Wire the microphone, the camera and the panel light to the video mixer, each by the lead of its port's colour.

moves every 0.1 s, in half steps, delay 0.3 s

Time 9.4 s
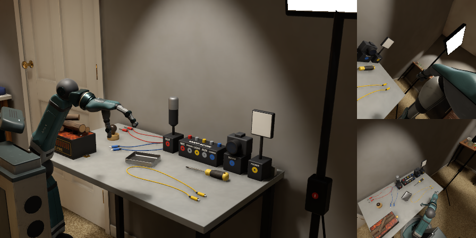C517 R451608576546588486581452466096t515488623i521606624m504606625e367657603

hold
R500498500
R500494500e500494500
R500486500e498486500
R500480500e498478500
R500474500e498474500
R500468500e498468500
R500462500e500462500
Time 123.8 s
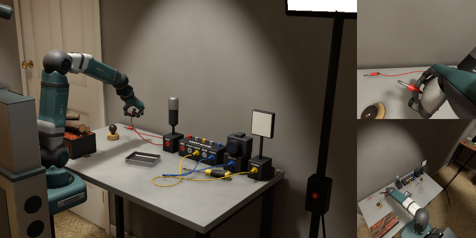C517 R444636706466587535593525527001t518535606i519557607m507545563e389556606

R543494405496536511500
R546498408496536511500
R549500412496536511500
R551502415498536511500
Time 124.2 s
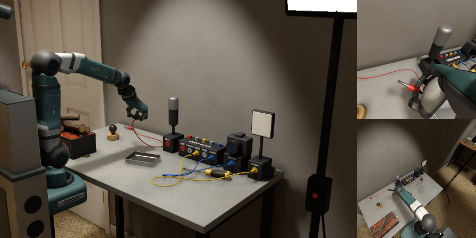C517 R451633685469585542594533503001t518535606i519557607m507545563e383556596

R554504417498536509500
R557508420498536509500
R559516422498536509500
R564530425500536510500
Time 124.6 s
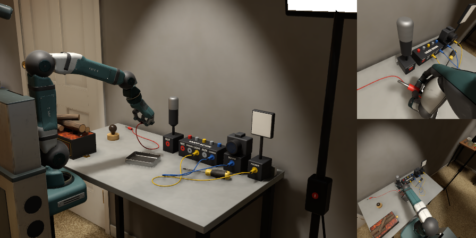C517 R460633668474584548588541477001t518535606i519557607m507545563e379556594

R567542432500536510500
R566564453500530510500
R560582473500524510500
R558590494500520510500
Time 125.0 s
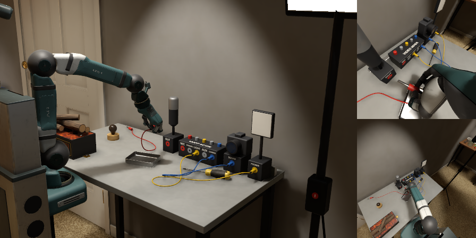C517 R472636653481582554576547455001t518535606i519557607m507545563e382556596

R553584511500514508500
R543562519501508506500
R533536522500502502500
R523518520t503516490i503485491m500500499
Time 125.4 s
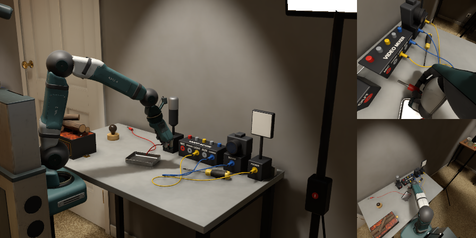C517 R485651648485581557562552442001t518535606i519557607m507545563e398557603

R515508513t502514492i502487493
R508502507t502510494i502490495
Rt500508496i501492497
Ri500492496
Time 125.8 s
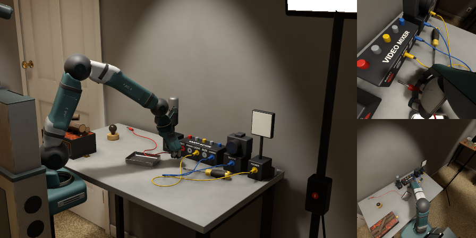C517 R492661652484580557559554440001t518535606i519557607m507545563e409560608

hold
hold
hold
R500500500500498500500
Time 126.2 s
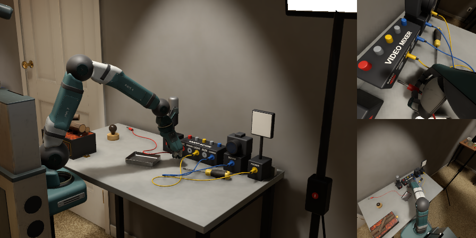C517 R493661653485580558559554440002t518534606i519557608m507545562e410561608

R503498505497496503500
R506498509495492507500
R508500510
R508500509
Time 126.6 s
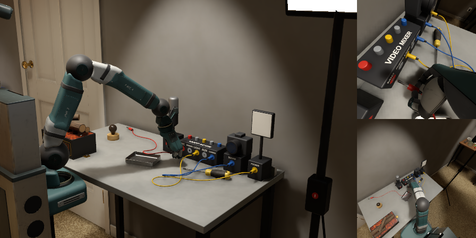C517 R493661653485580557559554440002t518534606i518557608m507545562e410561608

R506498507
R503500505
R503500505
R505500503
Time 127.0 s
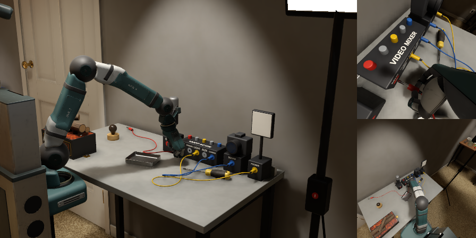C517 R495661655480581555560555441002t518534606i518557608m507545562e413562610

R502500502
hold
hold
R502500502t501511494i503488493m500500501
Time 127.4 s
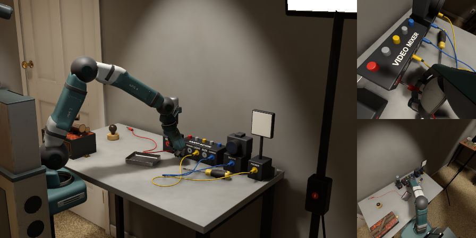C517 R496661656480581555560555441002t518534606i518557608m507545562e414563610

R505500503t501512494i503487492
R505500505t501514493i501486491
R506500507t501517491i498483488
R506500507500498500500t502514493i503487492m500500499
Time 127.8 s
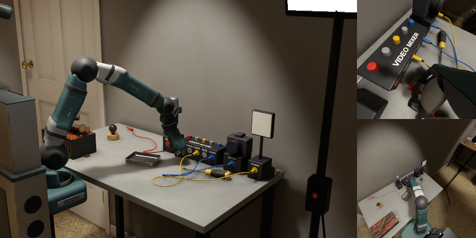C517 R496661656480581555560555441002t519535606i521557609m507545562e414563610

R508500509
R508500510t503512494
R508500510t503515492i503485491
R508502510500498500500t504518490i504483489
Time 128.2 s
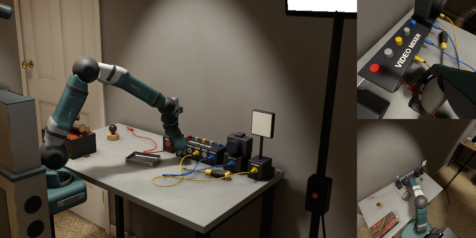C517 R497661658479581555560555442001t517535606i518557608m507545563e416563611

R508500510t504520487i504481486
R511500512t505523486i505479484
R513500514t506525484i506477482
R513500514500498500500t506525483i506476481
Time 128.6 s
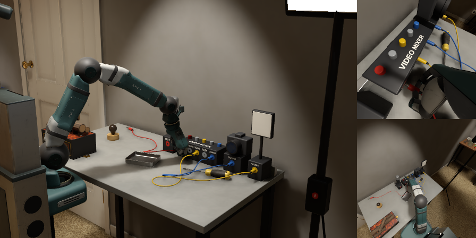C517 R498661659479581555561555442001t517535606i519557608m507545562e417564612

R511500514
R511500514
R511502512500498500500
R511502512
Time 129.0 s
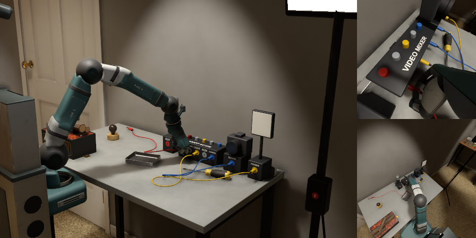C517 R500661661479581555561555443001t516535606i519557608m507545562e418565613

R511502514
R511502514
hold
hold
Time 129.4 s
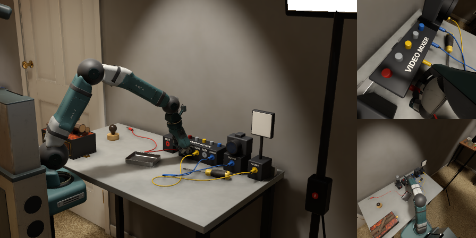C517 R500661662478581555561555443000t516536605i518557608m507545562e419566614

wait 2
R505500505
R500500500500500500500t505519488i505480486
R500500500t501507496i501492496
Rt499499500i500501500
Rt499497501i500503500
Rt500494501i500504500
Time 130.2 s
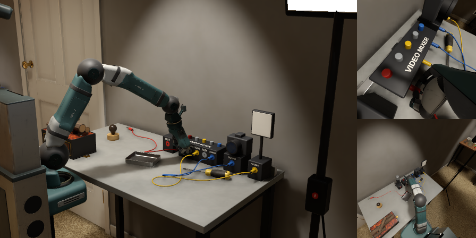C517 R500661662479581555561555443000t516536605i518557608m507545562e419565614

Rt501491501i499508499m500499505
Rt502493501m500498507
Rt502498500i499504500m500498508
R500498498m499500506
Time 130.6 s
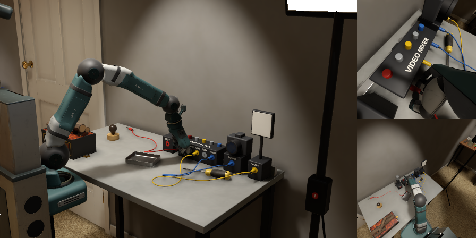C517 R500661662479581555561555443007t515531606i518561608m507545562e419565614

R496490489500502500500i500499500m499501505
R491480475500504500500
R483466461502504498500t501503499i501497499m500500501
R474454454501502496500t501500500i500499500m500500501
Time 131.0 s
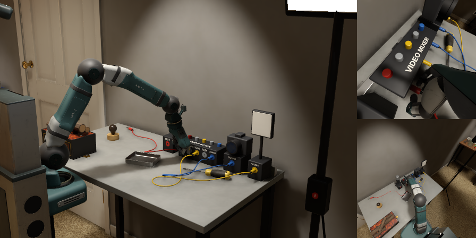C517 R500661662479581555561555443013t517527607i517567608m507543571e419565614

R449454470502494491500t500503499i500497499m501500500
R428464497501484487500t500500501i500501500m500500501
R418480526501474485500i500501500
R421496550501468487500
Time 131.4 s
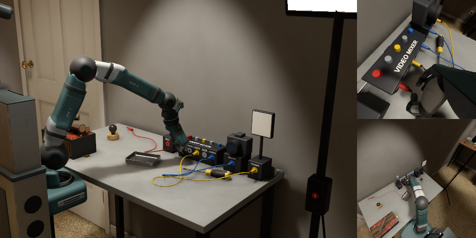C517 R497654655482581556561554441011t518529606i518565607m506544573e411561609

R428504564503466487500t500499500
R434504573503466487500
R439504578504466489500
R446506583504466489500
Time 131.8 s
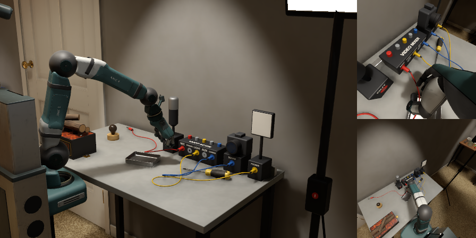C517 R481650658480582554575548454011t518529607i518566607m506544574e396557603

R449506587505468487500
R452508590505468487500
R453506594505466487500
R453506598507466486500
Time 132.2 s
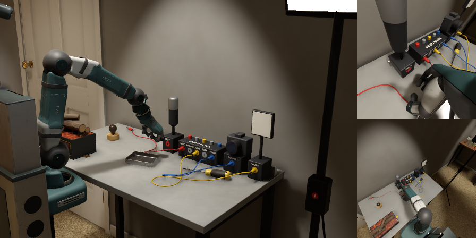C517 R468651674475583550588541476011t517528607i518566607m506544574e392556603

R453506598507468486500
R454506600507468486500
R456506601509470486500
R458506601509472486500
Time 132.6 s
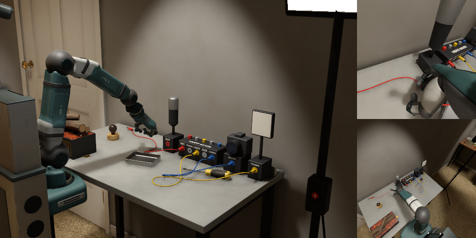C517 R458652692472584547595532500011t517528607i518566607m506544574e393557608

R461506603510472488500
R465506604510474488500
R469506605509476486500
R474506606511478485500
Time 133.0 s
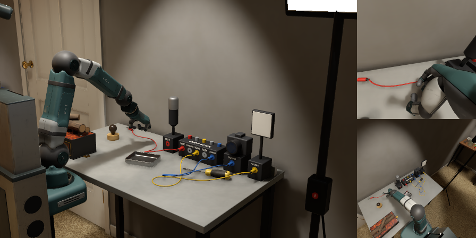C517 R449653712470584544595521524011t517528607i518566607m506544574e396559616

R478508607511478485500
R479514601510480488500
R483524583508486490500
R487532562507490494500
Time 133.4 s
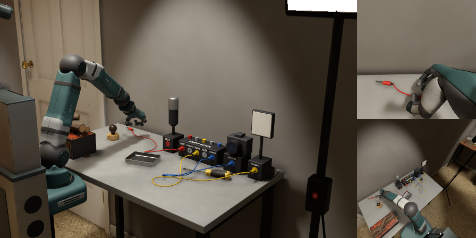C517 R443654734470585544590510542011t517528607i518566607m506544574e399563629

R490530537503494497500
R494524518
R499512504502500500500
hold
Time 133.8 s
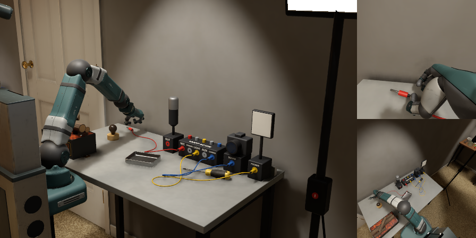C517 R439659752471585545585501552011t517528607i518566607m506544574e402570641

hold
hold
hold
R495514507
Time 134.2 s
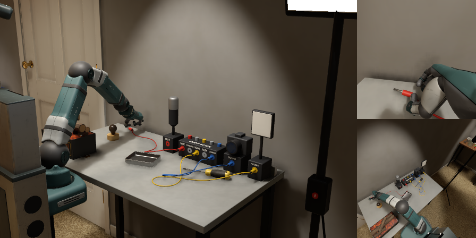C517 R438662754471584545585500553011t517528607i518566607m506544574e402572643

R491528514500498500500
R491532514
R492528510500498500500
R495520505
R497514505
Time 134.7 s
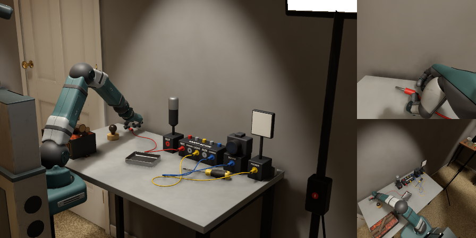C517 R437666756471584545584500554011t517528607i518566607m506544574e403574645

hold
R500502500
Rt500505500i500496500
hold
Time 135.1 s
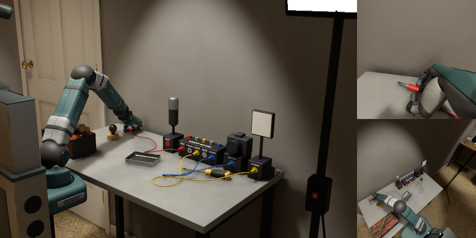C517 R436670757470584545584500555011t518528606i518566607m506544574e403576648

Ri501495500
Ri501495500
hold
Rt499502500i500495500
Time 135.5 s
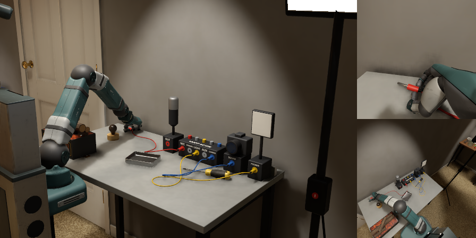C517 R436670757470584545584500555006t518532606i518563607m506543574e403576648

Rt500499499i500499499
Rt500503498i500497498m500500498
Rt500506496i501494496m500500497
Rt500504498i501496498m500500497
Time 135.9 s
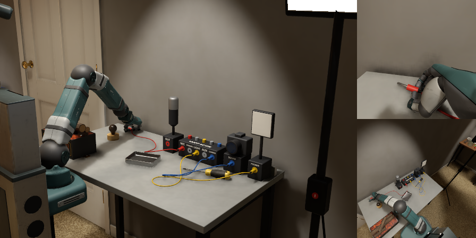C517 R436670757470584545584500555003t518533607i518559608m506543574e403576648

Rt500502500i500497500m500500497
Rm500500497
Rm500500497
Rt500503499m500500497
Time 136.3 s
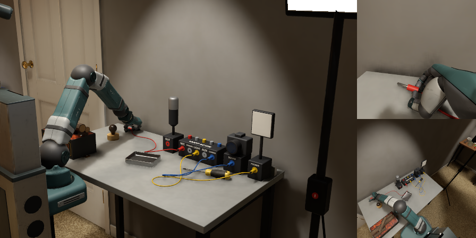C517 R436670757470584545584500555002t518534605i519558607m506544571e403576648

Rt501504498i501496498m500500497
R498498500t501506497i501494497m500500497
R494486493498500500500t501511494i502489494
R488468482497500503500t501509495i502491495m500501498
R489448466492506510500t500507497i501494497m500501498
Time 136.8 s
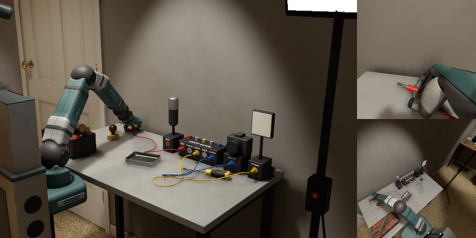C517 R436670757470584545584500555002t518534606i518558608m506544567e403576648

R492432451485512515500
R502422440481516518500i501493496
R508420433481518518500t501510495i502491495
R515424427481520518500t501511494i502489494
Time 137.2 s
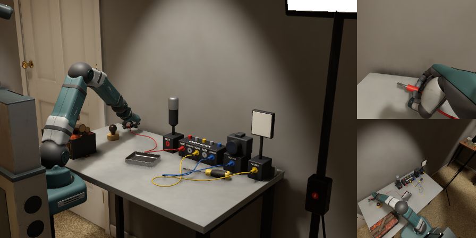C517 R434664753468585543584505553002t518534606i519557607m506545564e401572643

R518430421481522518500t502513493i503488493
R517436417483524518500t502515492i503486492
R516442413483524518500t502516490i503485490
R515448407485526515500
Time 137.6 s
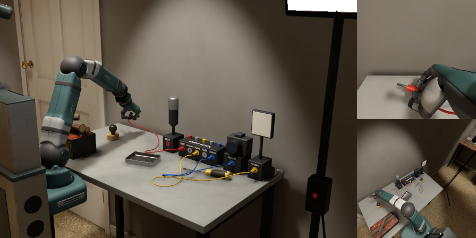C517 R435648739462585537589522540002t518534606i518557607m506545563e398564630

R516452403487528515500t502518490i503483490
R516456401489528515500
R515462399490530512500
R519468398492532512500
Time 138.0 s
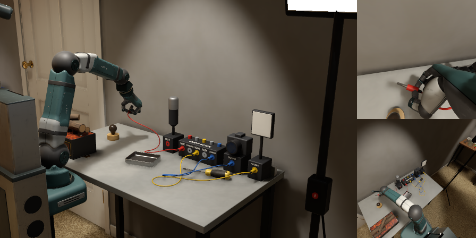C517 R438635720458584535591537520001t518535606i519557607m506545563e394559617

R525474397494534511500
R532484399496536509500
R536492402497536507500
R541500405499536506500
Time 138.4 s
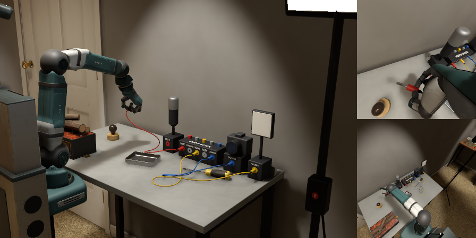C517 R441626699459582539589546498001t517535606i519557608m506545563e388556603

R544506411501538504500
R548516418503538503500
R553526423504538501500
R559544432504536501500
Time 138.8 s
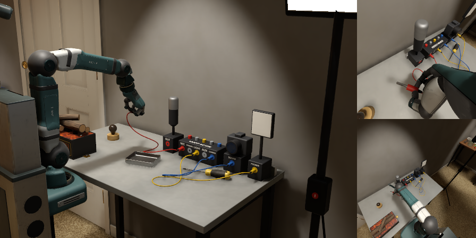C517 R448624679466580549582551474001t517535606i519557608m506545563e380556594

R562560446506534499500
R561578471508530498500
R556590492507524496500
R551594510507518496500
